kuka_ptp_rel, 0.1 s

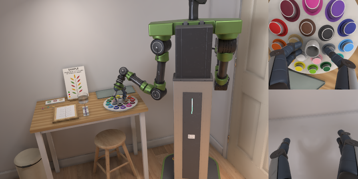R joints 0 15 138 0 -110 0, 618 -221 1156, 99 0 -13, 13 0 99, 126, tips 0 -75 146, 12 74 147, -12 74 147. L joints 68 -1 119 -38 -101 -121, 157 593 846, 0 0 -100, -78 63 0, 60, tips 0 39 145, 12 -38 147, -12 -38 147. Torso joints 576. Base. Camera -1658 30 1746, 89 21 -40, 20 -98 -7

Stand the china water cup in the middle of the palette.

L: PTP_REL {A1 -0.01, A2 0.09, A3 0.20, A4 -0.04, A5 -0.22, A6 -0.18}
L: GRIP(63.9)
